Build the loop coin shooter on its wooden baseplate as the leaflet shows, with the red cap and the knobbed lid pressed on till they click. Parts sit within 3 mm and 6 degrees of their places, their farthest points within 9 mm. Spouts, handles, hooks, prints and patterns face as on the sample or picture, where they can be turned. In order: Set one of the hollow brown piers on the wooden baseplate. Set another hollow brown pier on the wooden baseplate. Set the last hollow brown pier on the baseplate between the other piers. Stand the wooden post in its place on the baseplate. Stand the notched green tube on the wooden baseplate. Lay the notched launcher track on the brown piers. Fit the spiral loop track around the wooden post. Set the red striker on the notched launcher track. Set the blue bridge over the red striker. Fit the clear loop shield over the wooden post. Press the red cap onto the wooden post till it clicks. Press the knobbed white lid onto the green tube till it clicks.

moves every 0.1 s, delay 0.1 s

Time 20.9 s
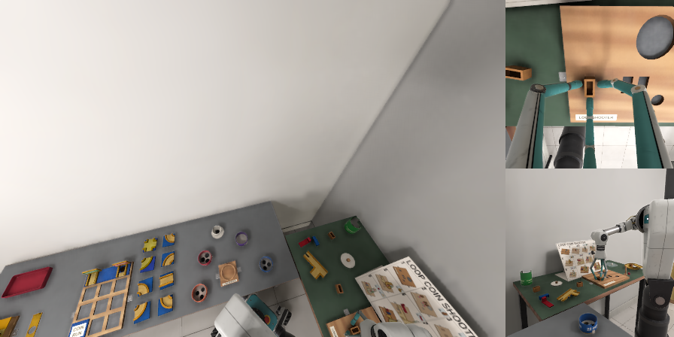C550 R608757232501600500474500403036t500476700i521512699m479512700e617661147 E540550

R497476516500496500500
R498482532500492500500
R497490547500489500500
R496497559500486500500e531508559
R496501564500484500500e529508567
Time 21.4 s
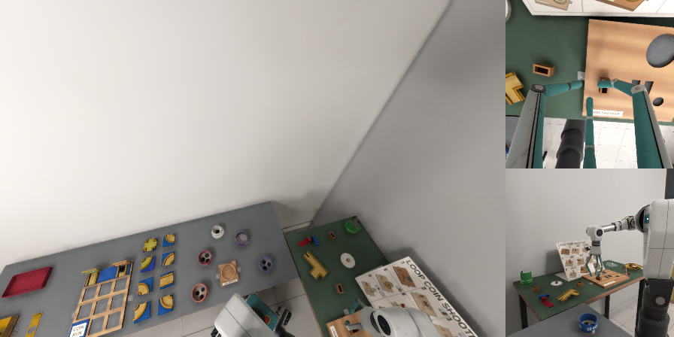C550 R607752250500600500489500401036t500476700i521512699m479512700e625664162 E540550

R496502564500484500500e525504565
R495502559501485500500e517507559
R496503547501488500500e511506545
R497504532501492500500
R498503517
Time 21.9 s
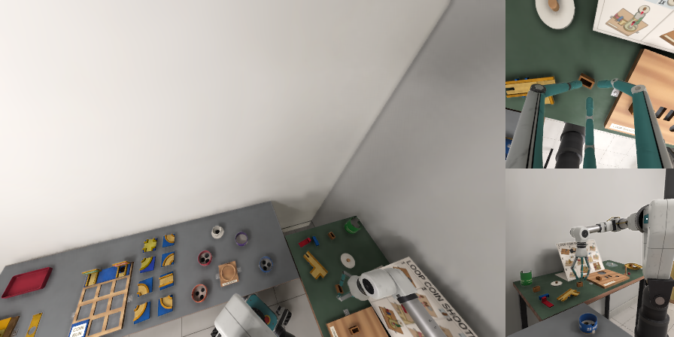C550 R606753269500600500507500400036t500476700i521512699m479512700e633666186 E540550

R499501507501498500500
hold
hold
hold
E494501
E476504
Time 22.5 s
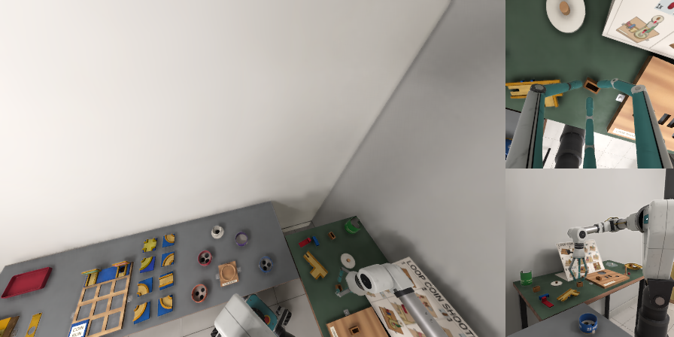C550 R606754272500600501509501400036t500476700i521512699m479512700e633667188 E539550

E448508
E416513
E387518
E363522
E347525
